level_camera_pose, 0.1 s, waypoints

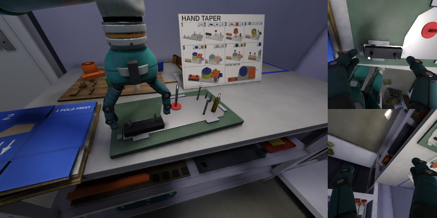R 331 -21 6, 26 94 22, -66 0 75, 126, tips 0 -75 146, 12 74 147, -12 74 147. L -55 180 194, 1 100 -1, 96 0 30, 111, tips 0 65 145, 12 -63 147, -12 -63 147. Base. Head 28 40. Camera 254, 0 64 77, 100 0 0
R583495251526594522434500575126t500500500i500500500m500500500 L486545299501600499596500530111t500500500i500500500m500500500 B500500500 E500500

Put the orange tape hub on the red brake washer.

R583495251525594522433500574126 L486539299501600498596499530112t500501500
